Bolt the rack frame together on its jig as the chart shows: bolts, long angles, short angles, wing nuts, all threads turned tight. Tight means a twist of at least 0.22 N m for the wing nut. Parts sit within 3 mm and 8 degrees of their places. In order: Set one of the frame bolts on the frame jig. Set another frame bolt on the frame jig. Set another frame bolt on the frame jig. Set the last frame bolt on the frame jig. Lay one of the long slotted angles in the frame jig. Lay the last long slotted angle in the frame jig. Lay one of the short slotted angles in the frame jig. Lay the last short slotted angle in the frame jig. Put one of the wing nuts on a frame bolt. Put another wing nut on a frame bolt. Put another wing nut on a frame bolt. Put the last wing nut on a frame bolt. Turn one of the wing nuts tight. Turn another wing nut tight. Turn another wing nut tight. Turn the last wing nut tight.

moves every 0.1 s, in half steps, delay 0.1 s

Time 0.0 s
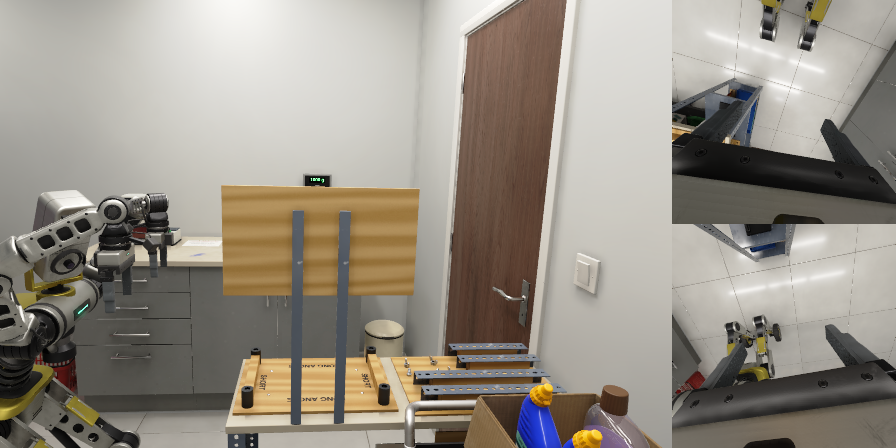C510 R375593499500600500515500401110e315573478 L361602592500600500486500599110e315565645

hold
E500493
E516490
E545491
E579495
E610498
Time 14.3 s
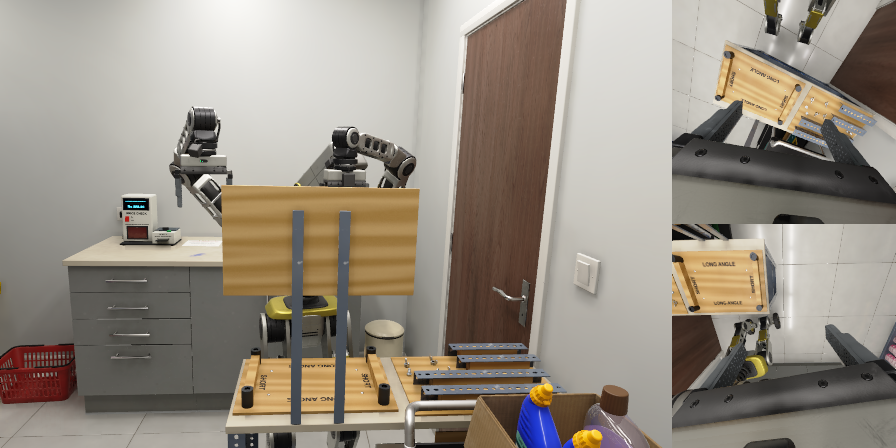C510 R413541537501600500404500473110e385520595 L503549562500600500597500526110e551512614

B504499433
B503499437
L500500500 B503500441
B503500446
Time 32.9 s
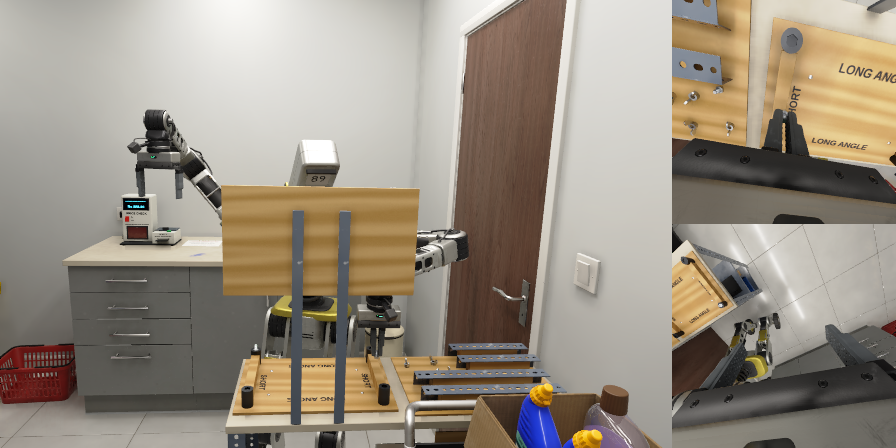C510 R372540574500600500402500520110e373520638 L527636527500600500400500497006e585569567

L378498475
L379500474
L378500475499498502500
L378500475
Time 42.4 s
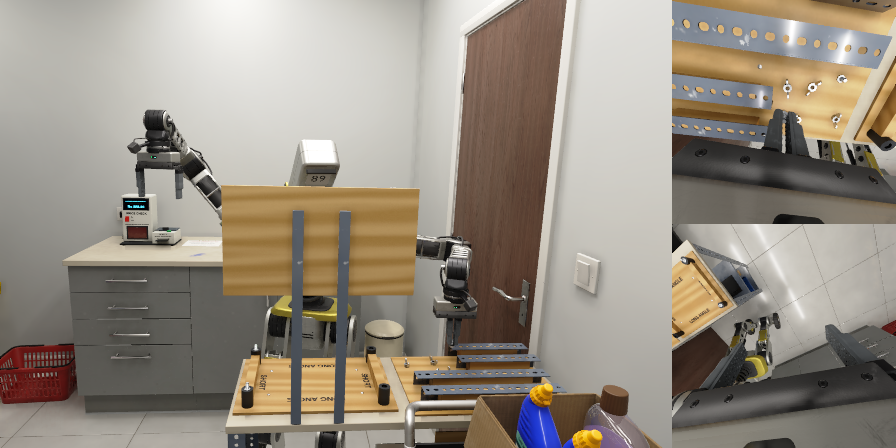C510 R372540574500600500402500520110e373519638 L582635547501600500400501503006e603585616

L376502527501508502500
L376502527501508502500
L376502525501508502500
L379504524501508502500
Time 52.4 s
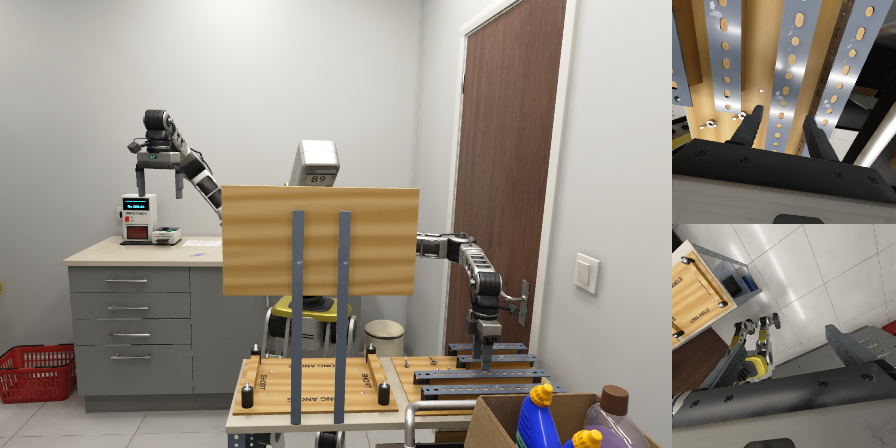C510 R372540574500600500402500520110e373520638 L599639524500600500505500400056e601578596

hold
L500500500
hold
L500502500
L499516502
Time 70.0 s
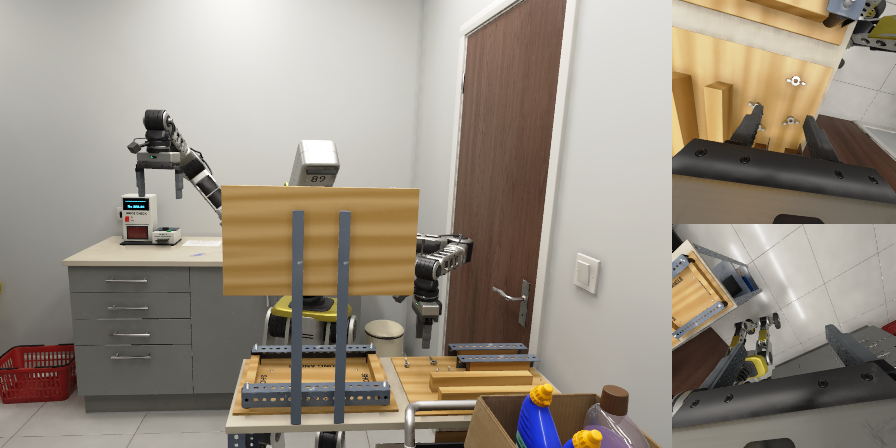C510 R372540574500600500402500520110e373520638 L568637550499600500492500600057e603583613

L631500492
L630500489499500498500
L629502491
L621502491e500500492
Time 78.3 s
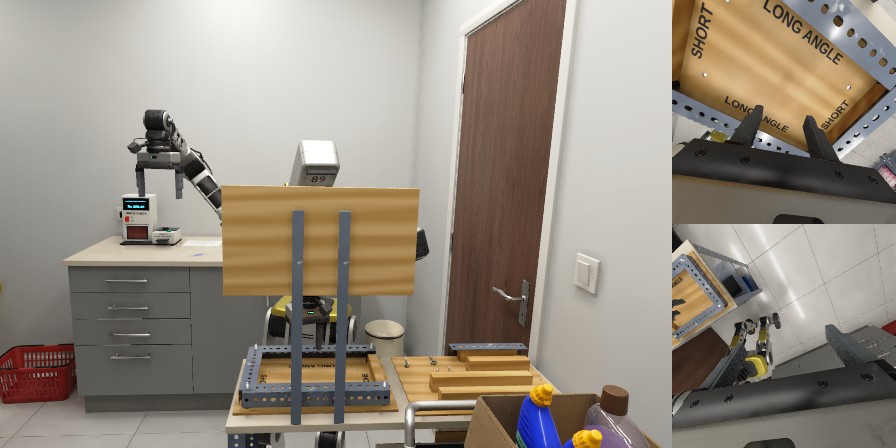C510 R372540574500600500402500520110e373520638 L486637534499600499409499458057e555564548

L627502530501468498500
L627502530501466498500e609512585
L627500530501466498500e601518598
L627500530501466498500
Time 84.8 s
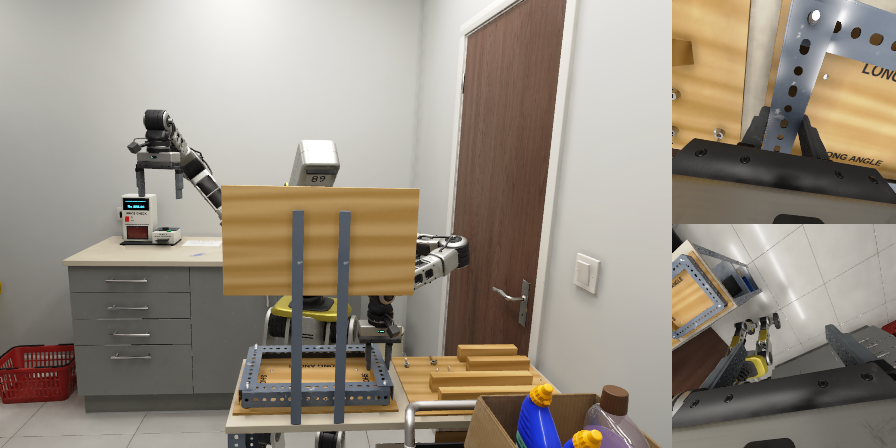C510 R372540574500600500402500520110e373520638 L531648531500600500400500492040e589575571

hold
hold
R497502503500502500500
R489506509500506500500
R478512519499512498500
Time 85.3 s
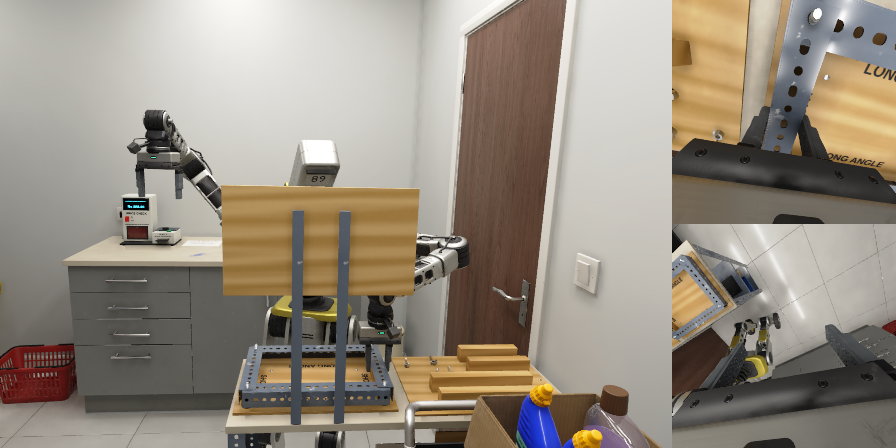C510 R371541575500600500402500521110e373520638 L531649531500600500400500492040e588575571

R467520528499520496500
R458530536499526496500
R455540541500530494500
R454552543500532492500
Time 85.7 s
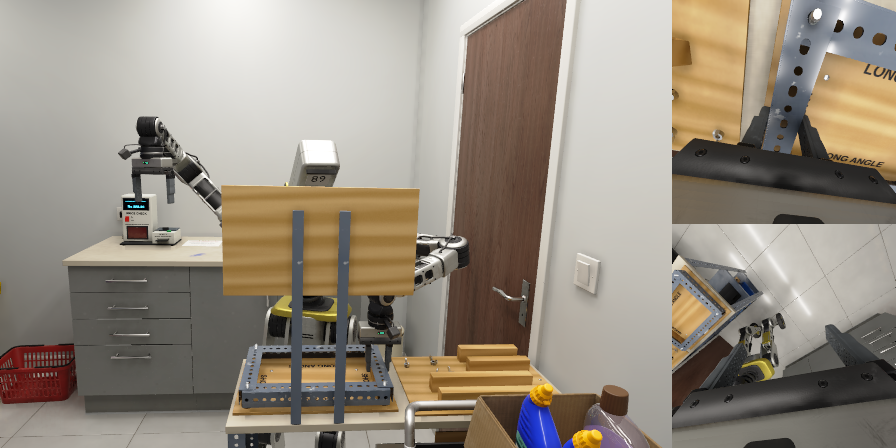C510 R364546581503600498407503537110e368524644 L531649531500600500400500492040e588575571

R454564543503534488500
R461578541504534487500
R473590536504534487500
R488598526504530485500
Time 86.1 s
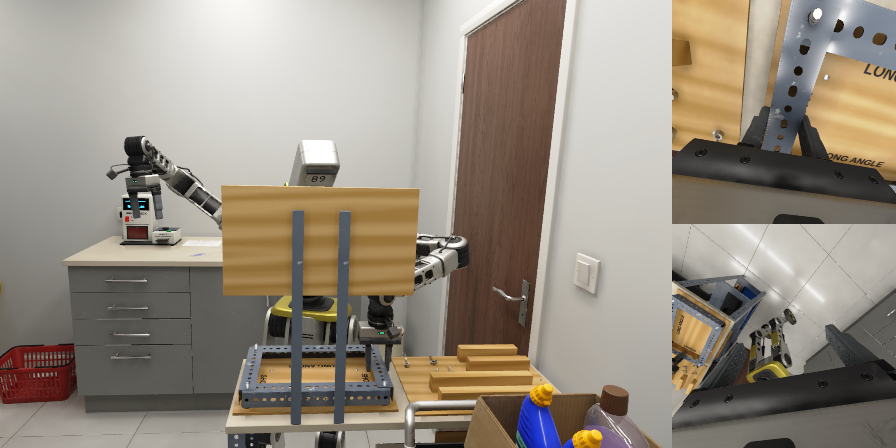C510 R355561590512599498420511559110e360537654 L531649531500600500400500492040e588575571

R505602512506526485500
R524606496509520484500
R547606482507514483500e470594487 L500498500
R568598472507508483500e471600469
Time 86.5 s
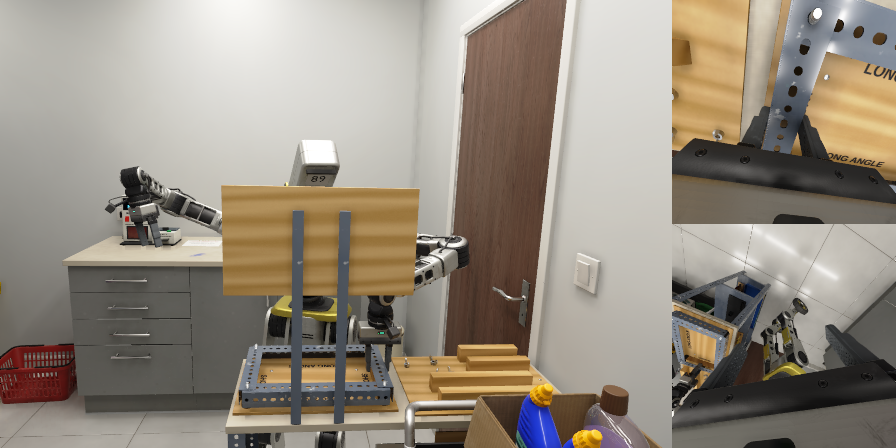C510 R358584592524597500434516573110e351556658 L531649531500600500400500492040e588575571

R585586466508502486500e478594452
R598572462507496490500
R609558462504492495500e490582424
R612544465501490498500e498530435
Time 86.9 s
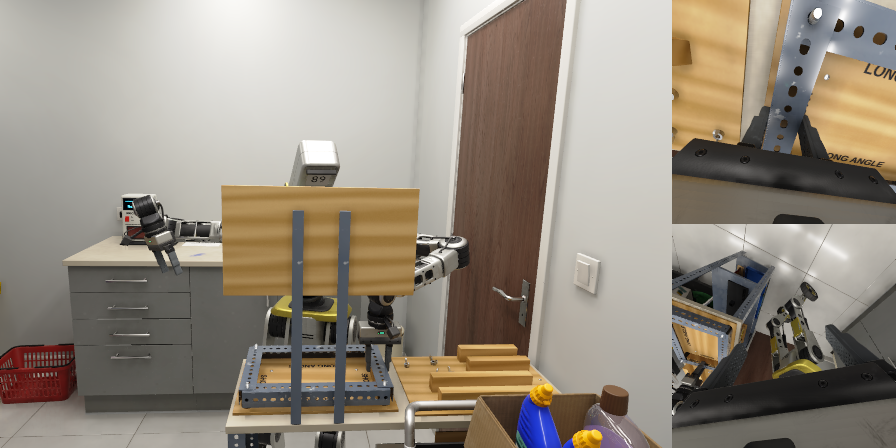C510 R377602584533594505435519574110e346580647 L531649531500600500400500492040e588575571

R611532476499486502500e501518432
R604524484499484504500e508522421 Le496496499
R594516492498484506500e512516422
R584512499496486507500e514508431
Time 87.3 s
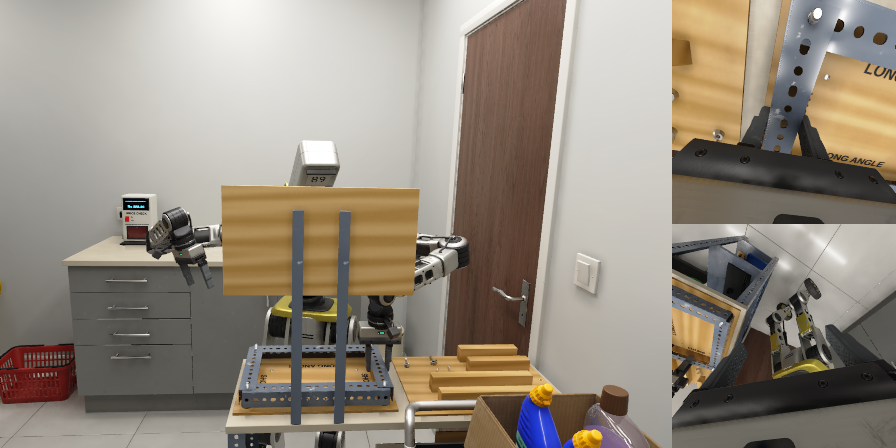C510 R401609579529595508427516567110e347586631 L531649531500600500400500492040e588575571

R572510504495488509500e513500439
R559506506495488509500e513496446
R544504506496490507500e515492454
R531504507496492505500e511490470
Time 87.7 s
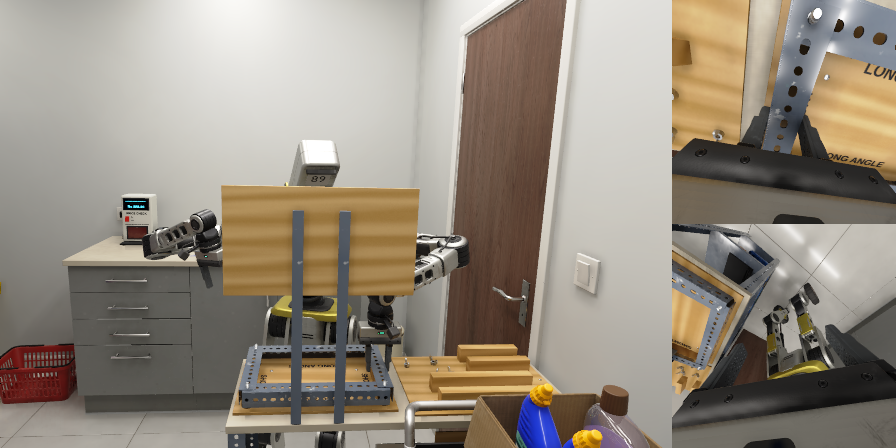C510 R416611580521597507420513559110e350587616 L531649531500600500400500492040e588574571

R519504506
R509502505499498502500
hold
hold
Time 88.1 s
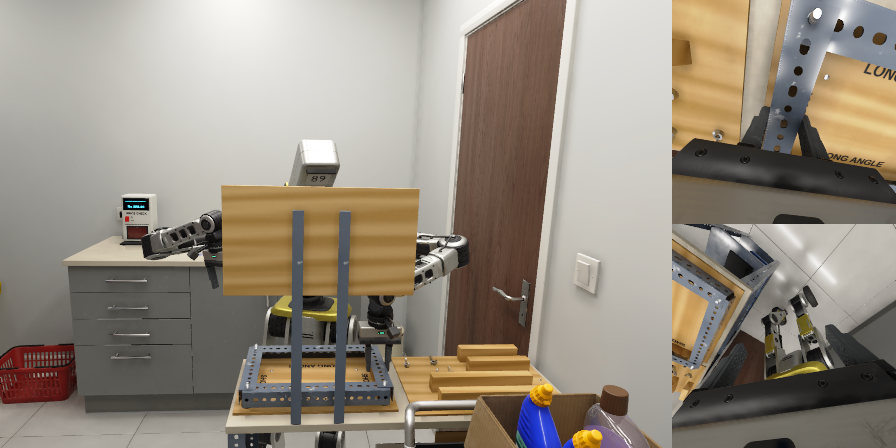C510 R419611581518598507418511556110e352586611 L531649531500600500400500492040e588574571

L500500500501500498514
hold
L500500500500500500500
hold
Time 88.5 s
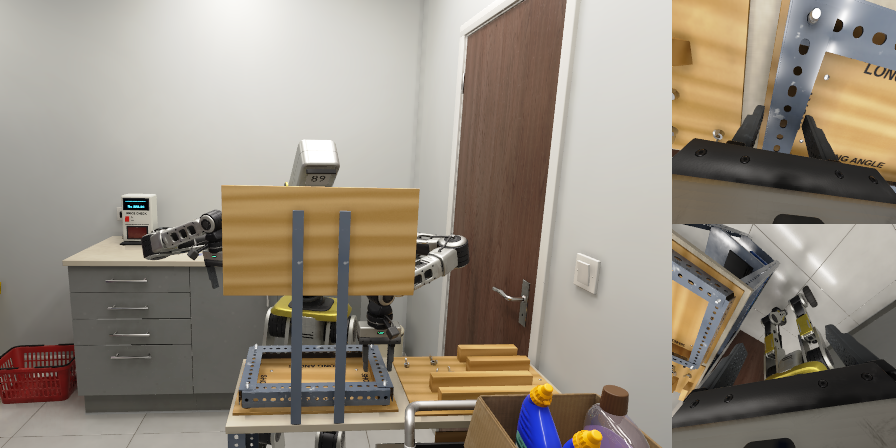C510 R419611581519598507418512556110e352586611 L531649531500600500400500492054e588574571

L499498502
L499484502
L500464500
L502436501
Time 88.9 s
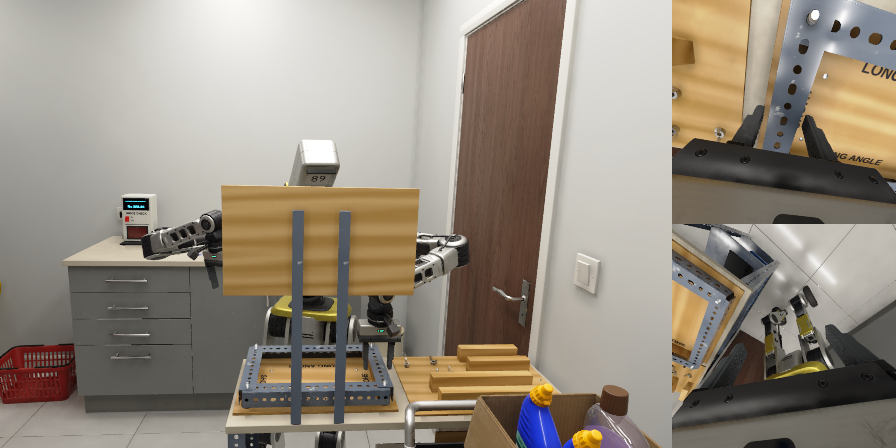C510 R419611581519598507418512556110e352586611 L531646531500600500400500492054e588574571

L509416507500500500470
L536432533
L569464563500498500500
L588486579
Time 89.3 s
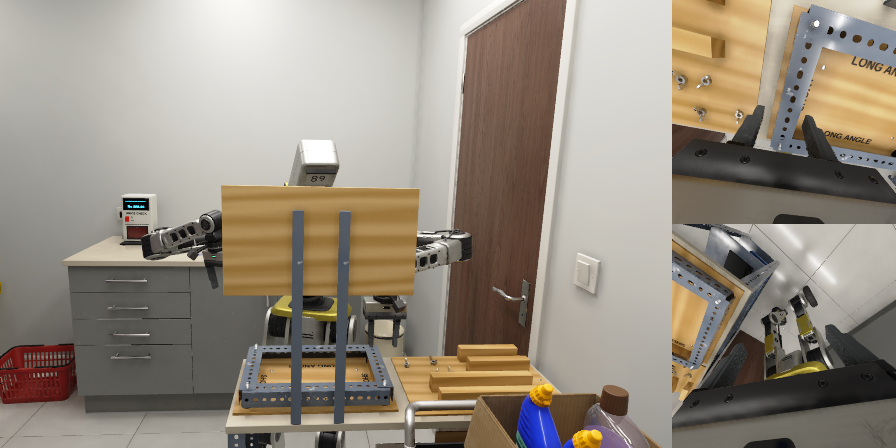C510 R419611581519598507418512556110e352586611 L537632536500600500400500492054e592572577

L590500580500496500500
L569528564
L546556542502498499500
R501500498 L525560522e502512530
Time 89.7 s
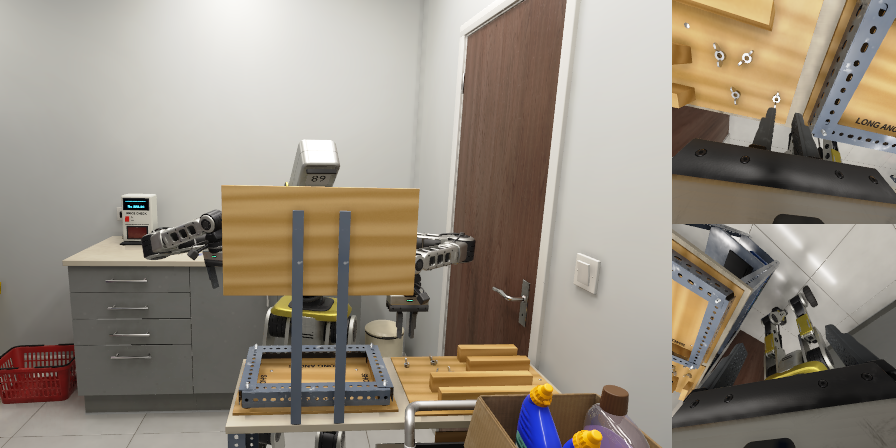C510 R419611581519598507418512556110e352586611 L553635551499600499401499489024e602579603

L509548507e500508508
L500526500
hold
L500502500
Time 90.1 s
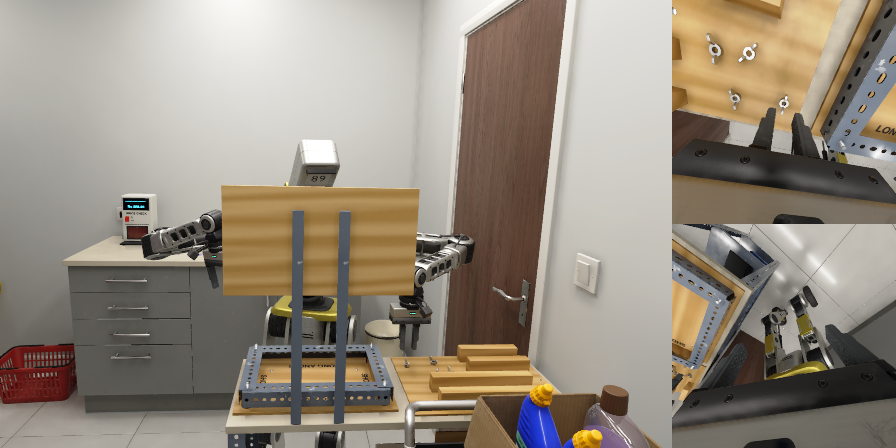C510 R419611581519598507418512556110e352586611 L555643553500600500401500489024e603581606

hold
hold
hold
L500512500
L500526500
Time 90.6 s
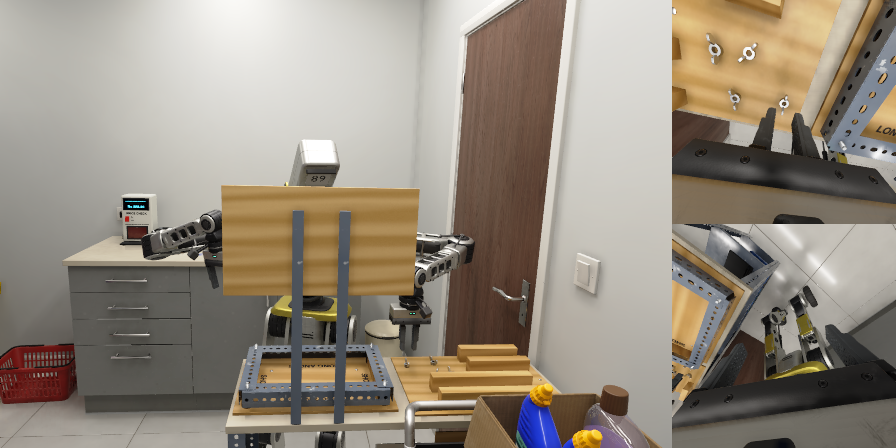C510 R419611581519598507418512556110e352586611 L555644553500600500401500489024e603581606

L500542500
L500550500
L500544500
L500532500
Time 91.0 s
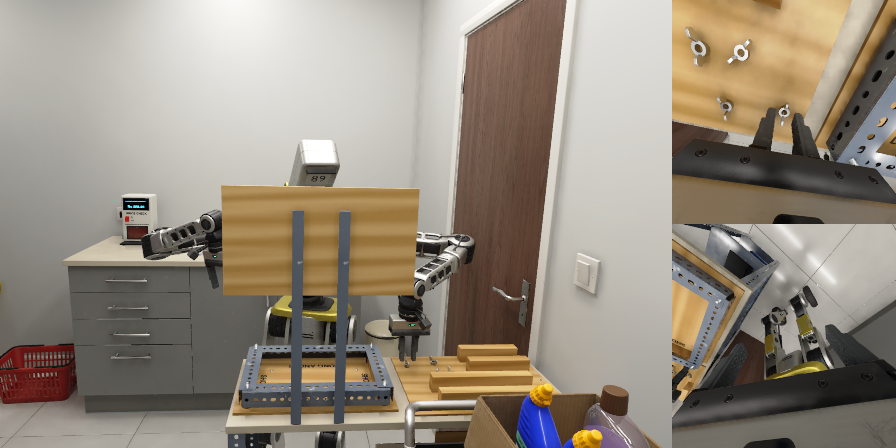C510 R419611581519598507418512556110e352586611 L555653553500600500401500489024e603580604

L500516500
L500504500500500500476
L500500500
hold
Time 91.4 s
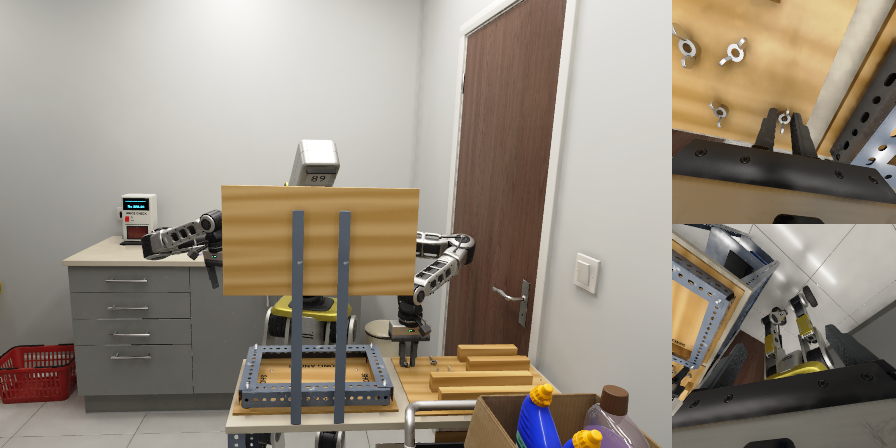C510 R419611581519598507418512556110e352586611 L555656553500600500401500489015e602580603

hold
L500498500
L500484500
L498462499
L498436499
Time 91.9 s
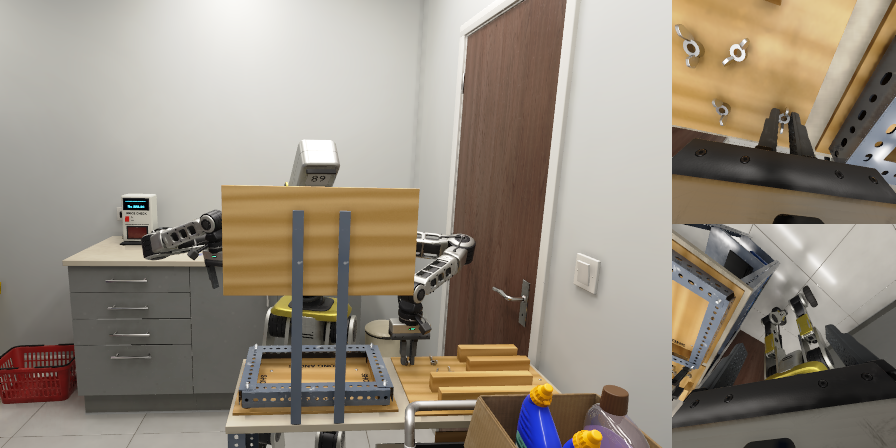C510 R419611581519598507418511556110e352586611 L555654552500600500401500489015e602580603

L498414499
L490400497500498500500
L476400491500494500500
L440434479500488500500
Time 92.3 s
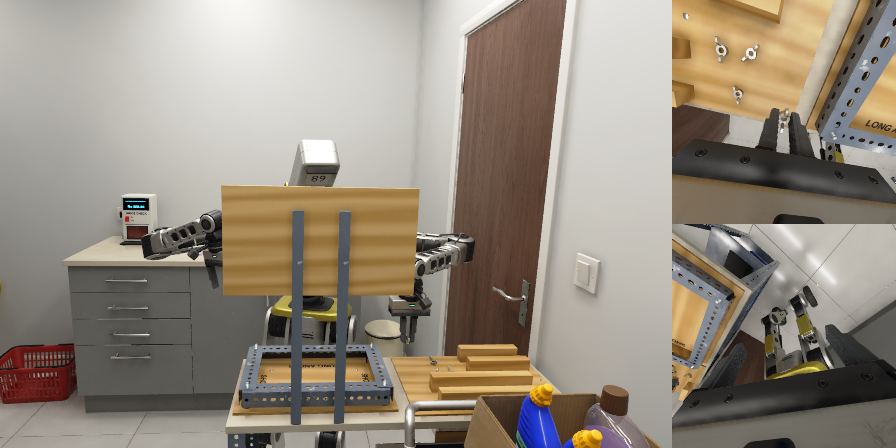C510 R419611581519598507418512556110e352586611 L554634552500600499401500488015e603580606

L406472467502480501500
L389494460502476501500
L384500461500476500500e440458377
L386502461500476500500e429456386
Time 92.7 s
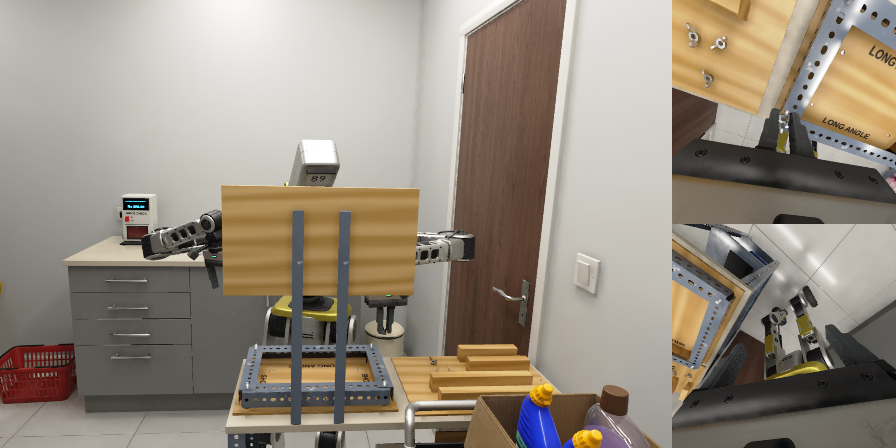C510 R419611581519598507418511556110e352586611 L533628545500600500404500473015e597574585

L387500459500474500500e418462395
L387500457499476502500e412472408
L388500455498476501500
L392500448498476501500
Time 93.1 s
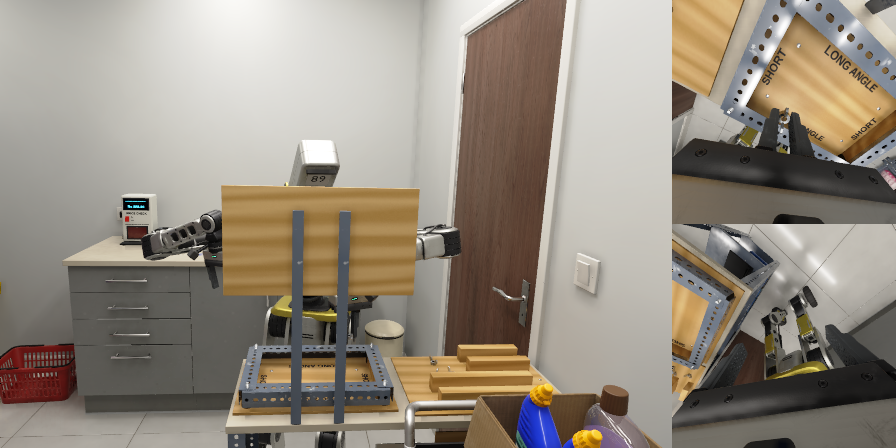C510 R419611581518598507418511556110e352586611 L509628536500600500410501456015e579566562

L396500443499478502500
L400500436499478502500
L401500432500478500500
L401500430498478499500
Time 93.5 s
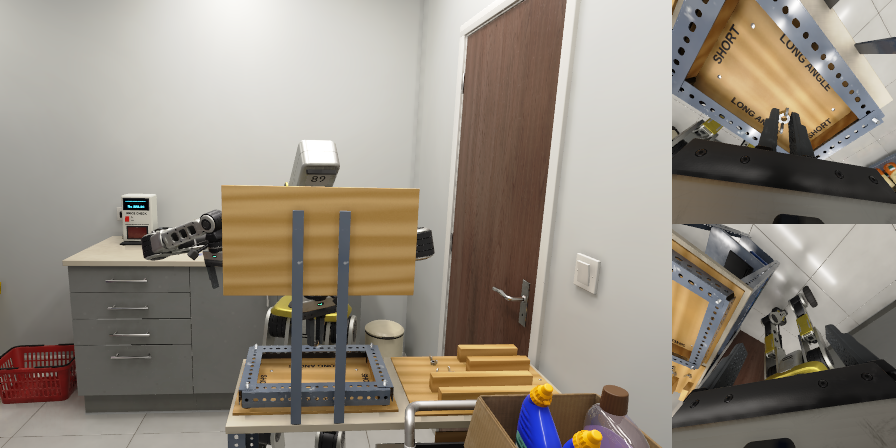C510 R419611581518598507418511556110e352586611 L486628523500600501419501441015e556564548

L401500430498478501500
L404500429498478501500
L408500430498480499500
L416502436498482499500
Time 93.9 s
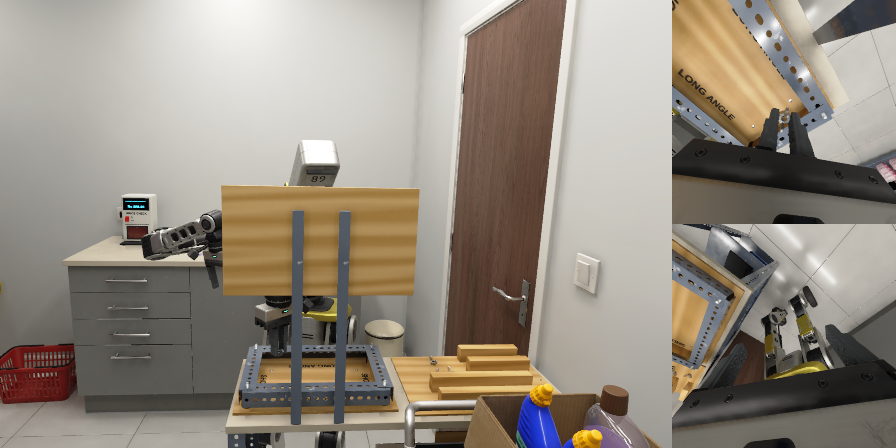C510 R419611581518598507418511556110e352586611 L464628509500600501430501429015e531566542

L428504446498484501500
L451514461498488501500
L476524476
L493522488498498499500
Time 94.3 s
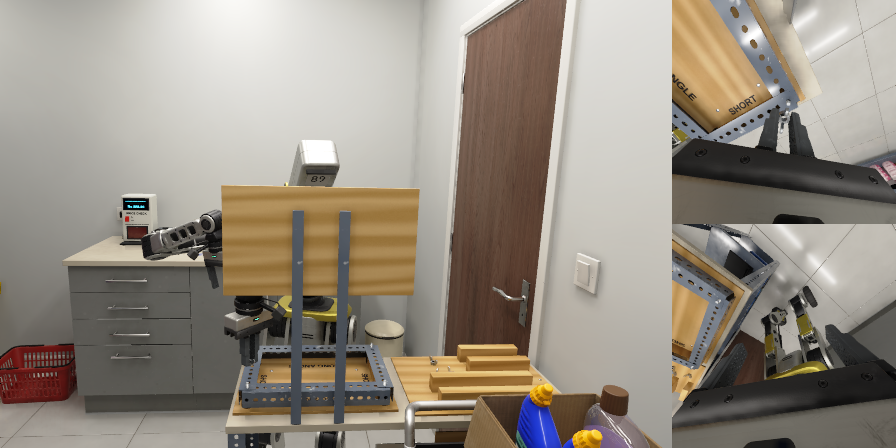C510 R419611581519598507418511556110e352586611 L450631499500600501438501422015e507571545

hold
hold
L501500498
L501500498
L500504500
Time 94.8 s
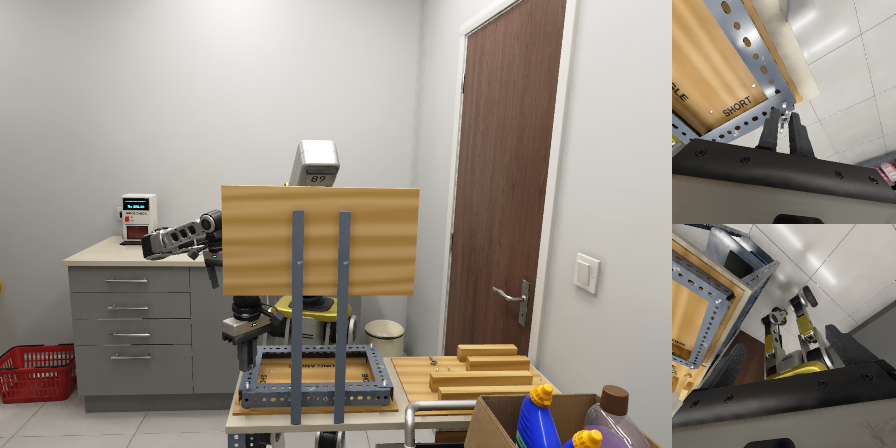C510 R419611581519598507418512556110e352586611 L450633498500600500438500422015e504573546

L501516498
L501528498
L501536498
L501536498
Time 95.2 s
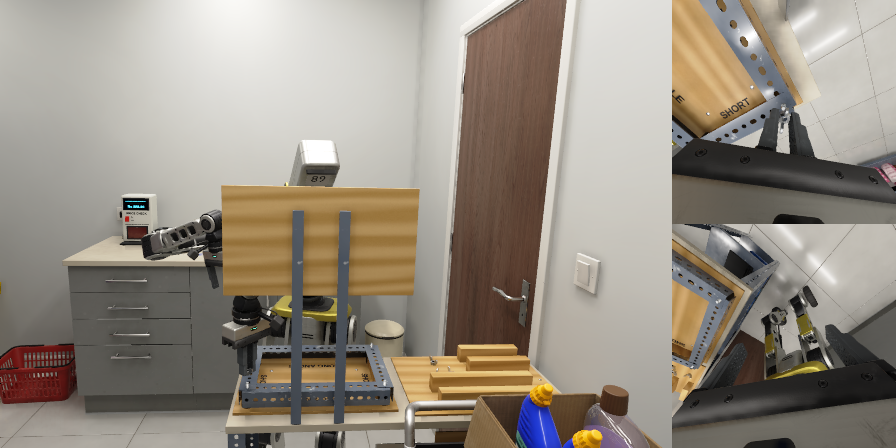C510 R419611581519598507418512556110e352586611 L450636498500600500438500422015e503575546

L500528500
L499518502
L499512502
hold
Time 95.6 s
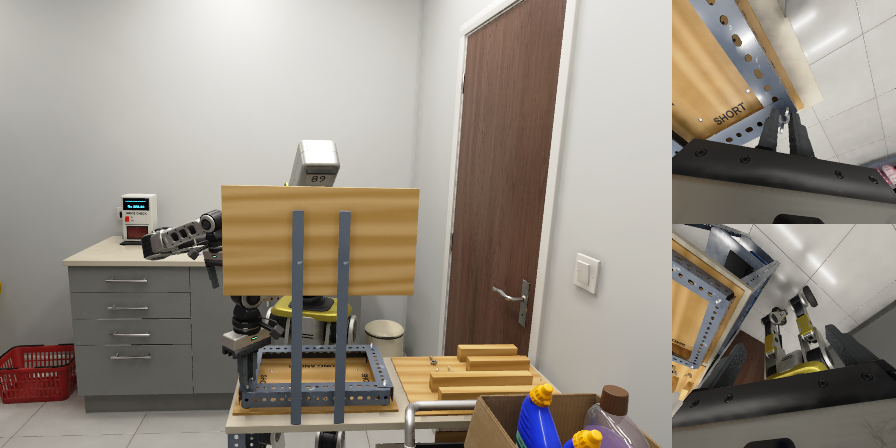C510 R419611581519598507418512556110e352586611 L450641498500600499438499421015e503578546

hold
L499504502
L499496502
L499494502
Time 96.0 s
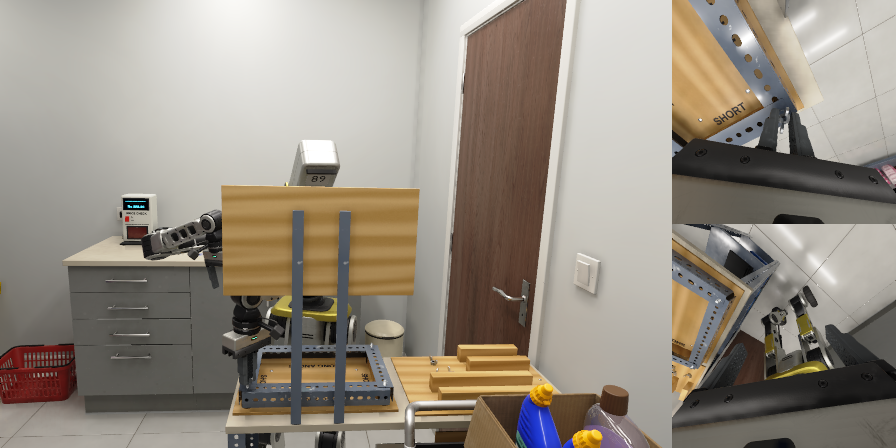C510 R419611581519598507418512556110e352586611 L450641498500600499438500422015e502578546

hold
hold
hold
L500504500
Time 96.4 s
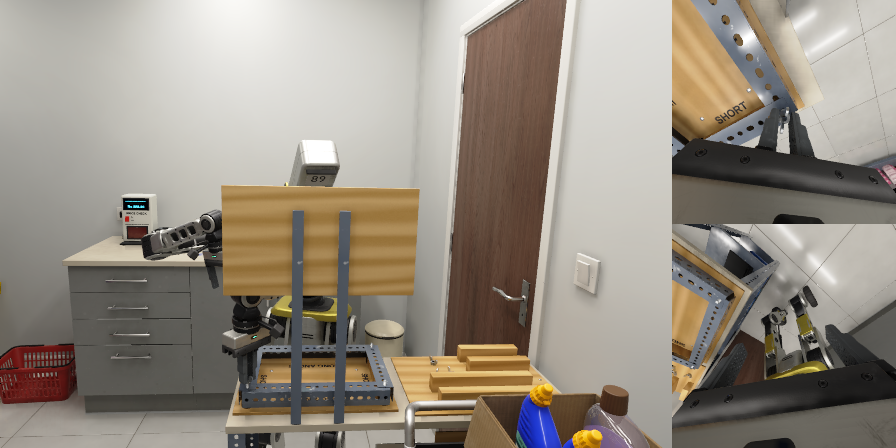C510 R419611581519598507418512556110e352586611 L450640498500600500438500422015e503577546

L499508502
L499512502
L502510501
L500506500
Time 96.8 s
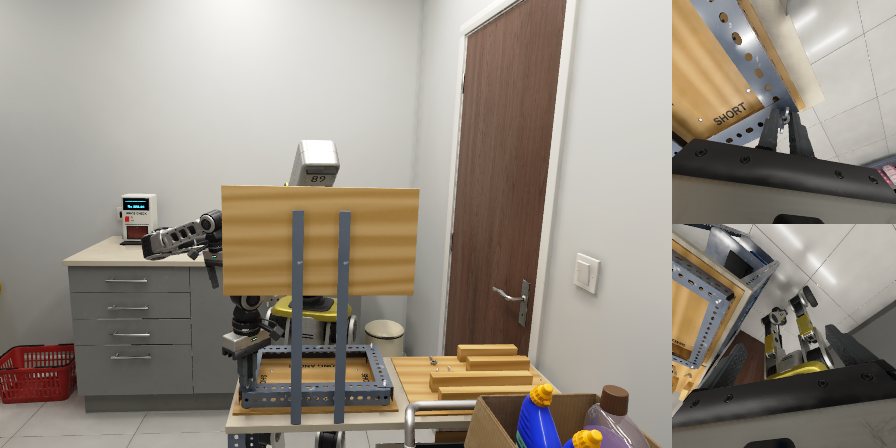C510 R419611581519598507418512556110e352586611 L450642498500600500438500422015e503578546

hold
hold
hold
L500502500500544500500
L500502500500588500500
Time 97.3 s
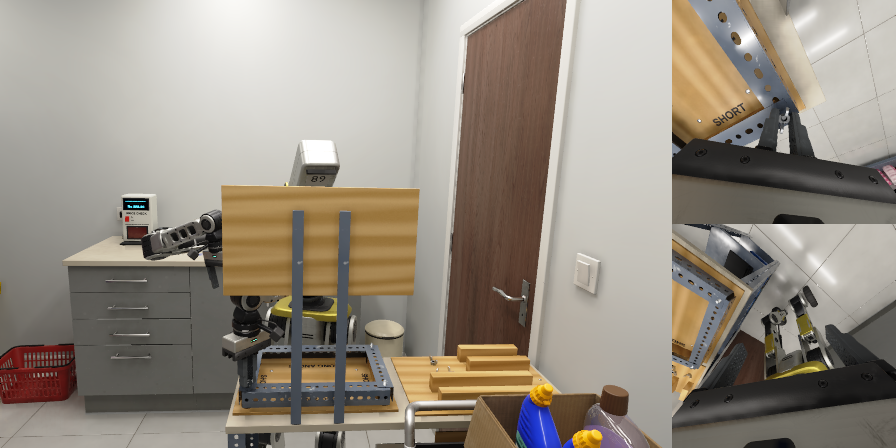C510 R419611581519598507418512556110e352586611 L450642498500600500438500422015e503578546

L502502501502606501500
L502502501500606500500
L502502501501606498500
L502502501501608498500
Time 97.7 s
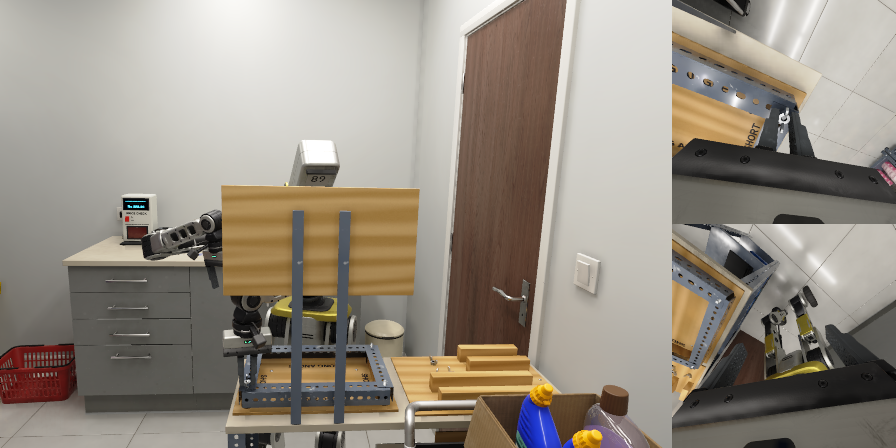C510 R419611581519598507418512556110e352586611 L449642498499600500402499482015e503579546

L502502501501608498500
L502502501500600500515
L502502501500562500500
hold
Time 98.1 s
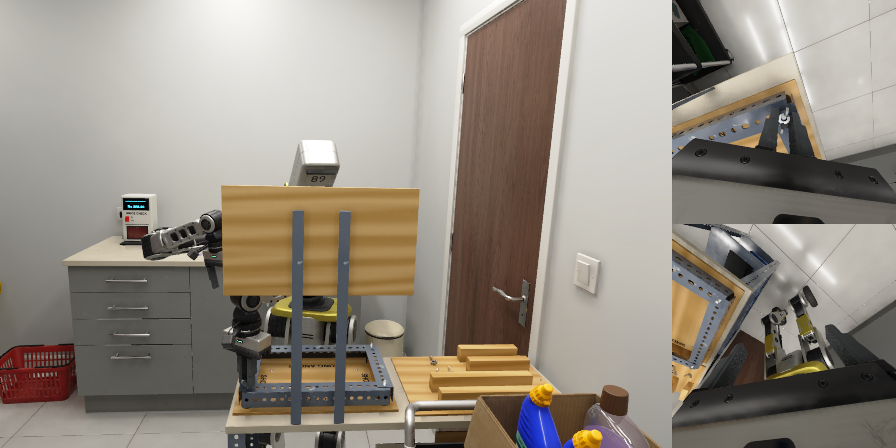C510 R419611581519598507418512556110e352586611 L449642498500600500418500557016e503579546

hold
hold
hold
L500482500
L504462501
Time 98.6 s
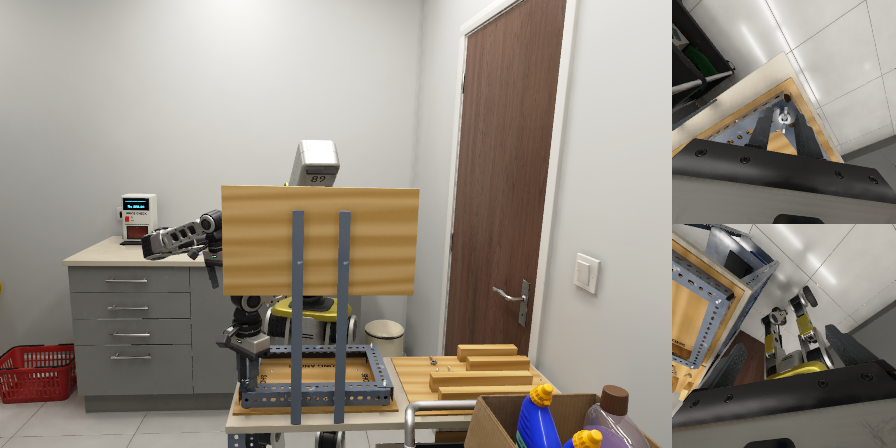C510 R419611581519598507418512556110e352586611 L450643498500600500424500564030e503580546

L523446509
L544444521500500500494
L572464533500498500500e609456481
L592488543e624468488
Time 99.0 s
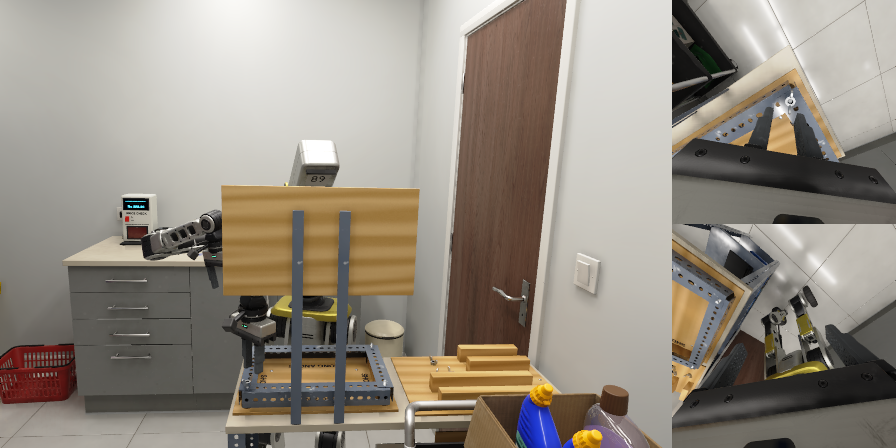C510 R419611581519598507418512556110e352586611 L454632500500600500423500564024e513573544

L605500549502496501500e630484498
L608502552502496501500
L612502553502496499500
L612500553
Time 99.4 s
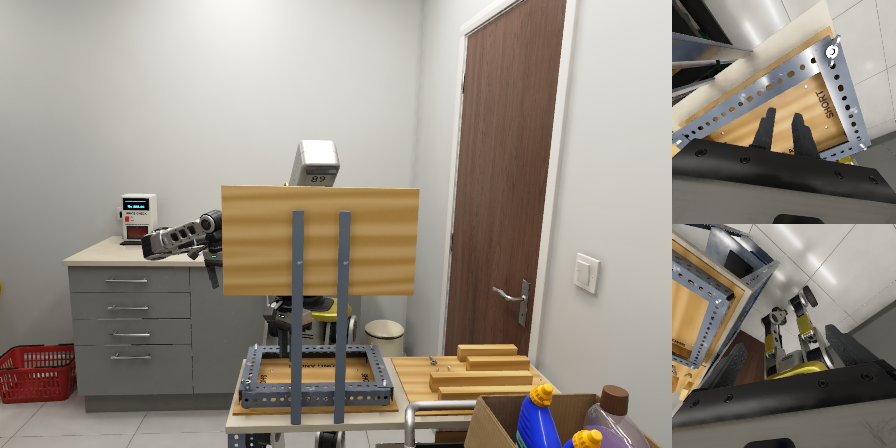C510 R419611581519598507418512556110e352586611 L476631510499600499422500563024e540568543

L612502553502496499500
L612502551
L613502547500496500500
L615502541
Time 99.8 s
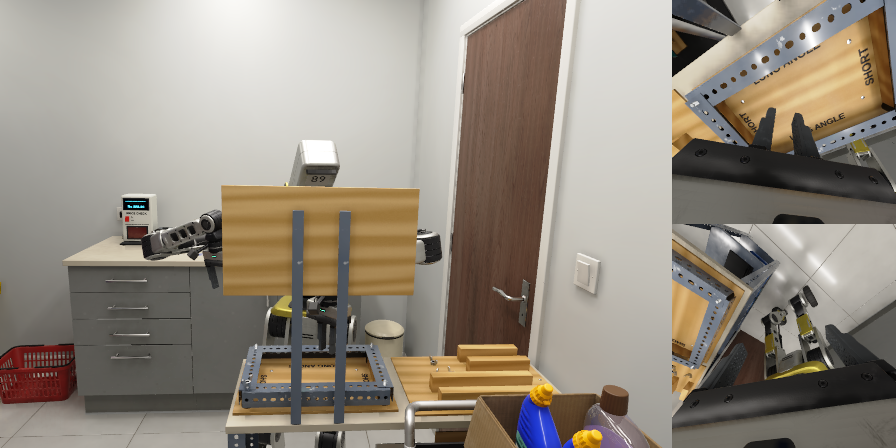C510 R419611581519598507418512556110e352586611 L500631522500600500420500561024e566567552

L619502534502496499500
L619500528502496499500e582508584
L620500524
L621500522500498500500
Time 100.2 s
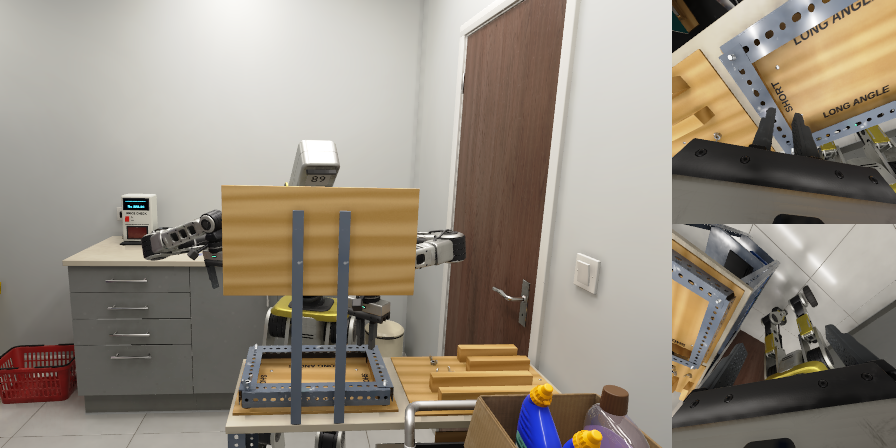C510 R419611581519598507418512556110e352586611 L526631530500600500419500558024e586570569

L621500522500496500500
L619500521501496498500
L619502520501496498500
L617504519501496498500
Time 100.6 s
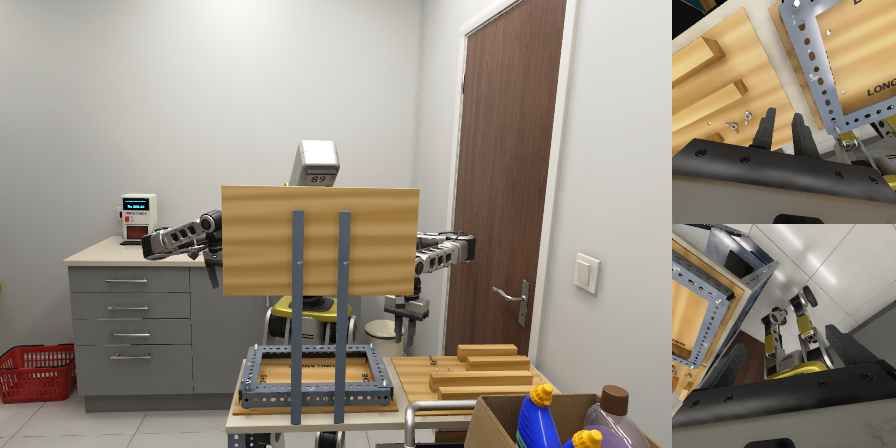C510 R419611581519598507418512556110e352586611 L552631534499600500417500556024e599576590

L595526517
L561554511
L530560504
L510548501500498500500
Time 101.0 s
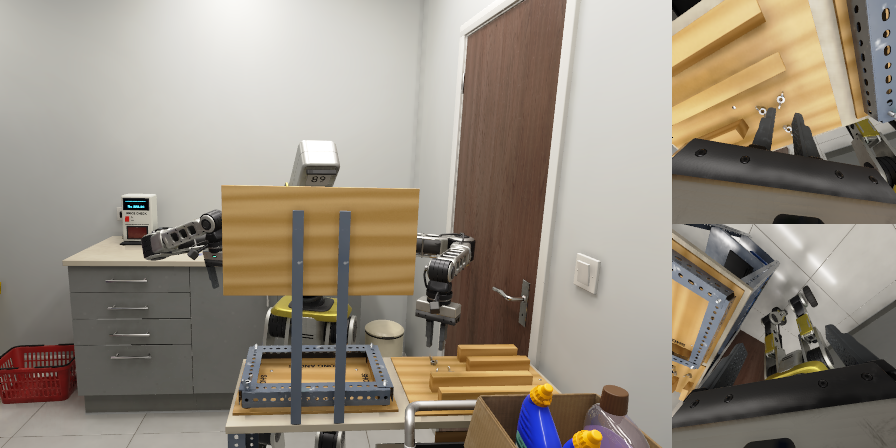C510 R419611581519598507418512556110e352586611 L572637538500600500416500555024e603580604

L500528500
hold
hold
L498512501
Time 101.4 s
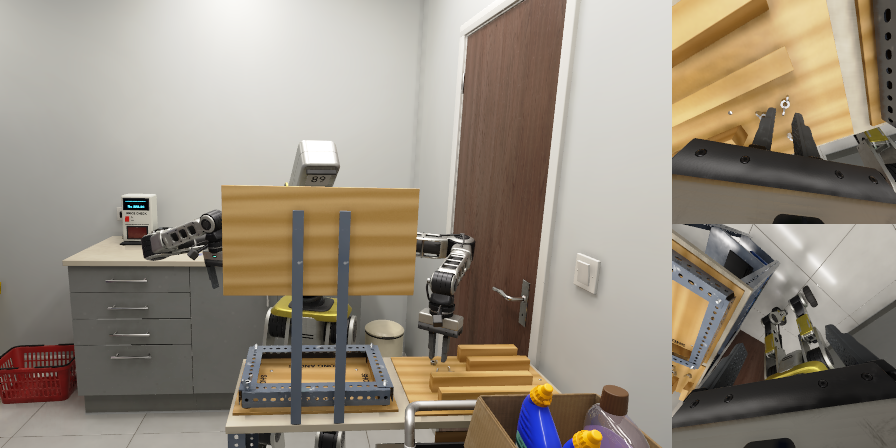C510 R419611581519598507418512556110e352586611 L574644538500600500416500554024e603580604

L498526501
L498542501
L498548499
L500544500
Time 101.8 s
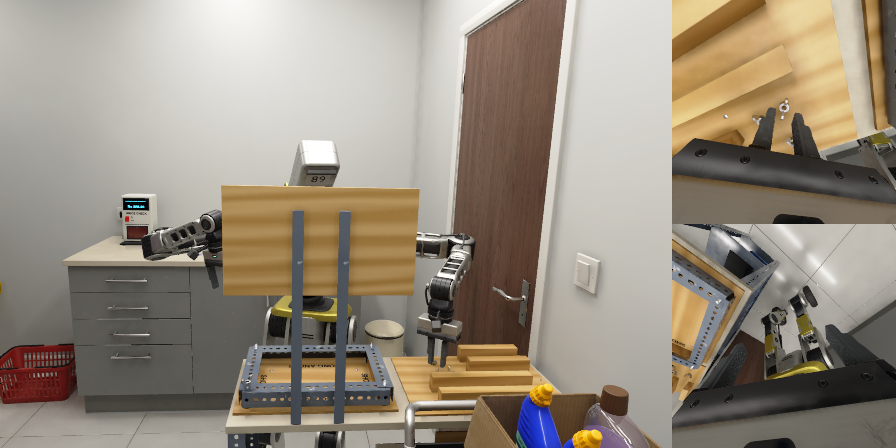C510 R419611581519598507418512556110e352586611 L573649538500600500416500554024e602579603

L500532500
L499518502
L500506500500500500476
hold
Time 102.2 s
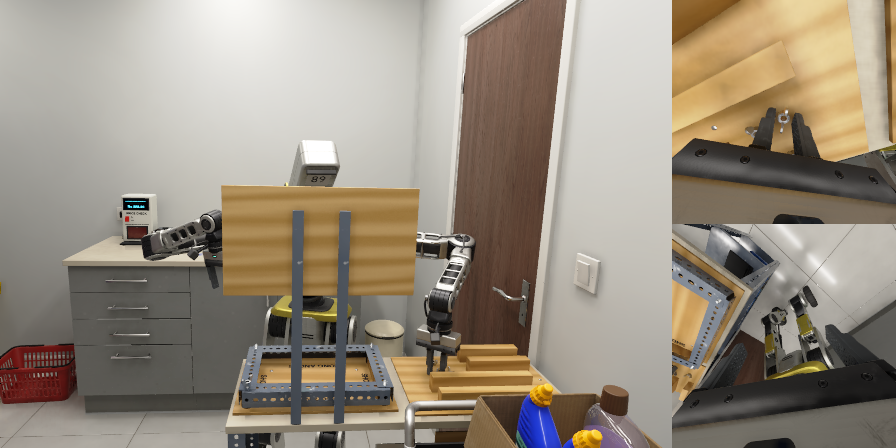C510 R419611581519598507418512556110e352586611 L573656539500600500416500554024e602579601

hold
hold
L500496500
L500482500
